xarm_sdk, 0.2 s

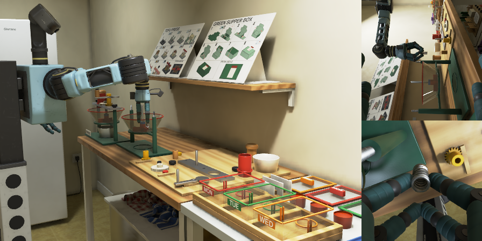R 418 -195 175, 0 0 -100, -47 -88 0, 12, tips 19 -15 130, 19 13 130, -19 4 129, -19 -6 129. L 164 236 155, 21 -98 3, 3 -3 -100, 112, tips 19 66 131, 19 -66 131, -19 -66 131, -19 66 131. Base. Camera -420 -1678 448, 57 81 -16, 82 -57 -1
right.set_servo_cartesian([418.0, -195.2, 175.4, 180.0, -0.3, -28.1])
right.set_gripper_position(89)
right.move_thumb(18.5, -14.9, 129.7)
right.move_index(18.6, 13.0, 130.2)
right.move_middle(-18.6, 4.1, 129.1)
right.move_ring(-18.6, -6.4, 129.3)
left.set_servo_cartesian([164.2, 235.6, 154.8, -88.1, 1.4, -167.7])
left.set_gripper_position(850)
left.move_thumb(18.6, 66.1, 131.0)
left.move_index(18.6, -66.1, 131.1)
left.move_middle(-18.6, -66.1, 131.1)
left.move_ring(-18.6, 66.1, 131.0)
base.move(0.0, 0.0, 0.0)

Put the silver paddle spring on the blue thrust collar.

right.set_servo_cartesian([433.5, -145.4, 212.3, 180.0, -0.1, -28.3])
right.set_gripper_position(0)
right.move_thumb(18.5, -2.3, 124.3)
right.move_index(18.6, -6.6, 120.4)
right.move_middle(-18.6, -13.1, 118.7)
right.move_ring(-18.6, 11.5, 118.9)
left.set_servo_cartesian([164.1, 235.8, 154.8, -88.2, 1.4, -167.7])
